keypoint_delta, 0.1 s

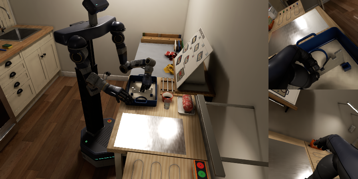R -52 739 933, 51 85 -9, 73 -49 -47, 96, tips 15 -12 123, 21 106 124, 4 106 125, -13 107 122, -28 104 102. L 72 895 1266, -21 98 0, 6 2 100, 0, tips 15 -37 124, 24 -53 124, 5 -52 125, -10 -42 56, -22 -42 51. Base. Camera 961, 1 57 82, 100 -1 0

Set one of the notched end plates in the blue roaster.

R500500500t500500500 L499501502501500493500500502t501487495i499504498m500508496r500500500l501501501 B500500500
